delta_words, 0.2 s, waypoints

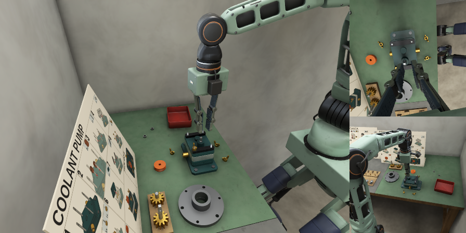R 86 373 529, 0 100 0, 94 0 35, 21. Base. Camera 522, -1 54 84, 100 2 0

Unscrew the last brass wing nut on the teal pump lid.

R left 26 down 13 near 29 cw 5 B500500500
